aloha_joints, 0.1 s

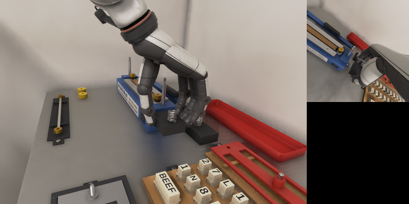R joints 21 -7 110 -8 47 -19, 571 -161 72, -1 1 -100, 96 -29 -1, 49, tips 21 30 177, 30 101 178, 6 100 178, -18 99 173, -40 98 155. Torso joints 326. Base. Camera 270 -430 266, 64 67 -38, 73 -68 5
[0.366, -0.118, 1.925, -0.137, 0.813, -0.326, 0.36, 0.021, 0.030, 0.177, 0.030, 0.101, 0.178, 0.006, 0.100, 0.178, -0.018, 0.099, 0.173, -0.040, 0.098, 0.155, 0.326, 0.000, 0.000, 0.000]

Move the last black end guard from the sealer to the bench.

[0.363, -0.103, 1.997, -0.108, 0.708, -0.298, 0.25, 0.020, 0.048, 0.174, 0.029, 0.090, 0.176, 0.006, 0.096, 0.177, -0.017, 0.096, 0.172, -0.039, 0.098, 0.155, 0.326, 0.000, 0.000, 0.000]
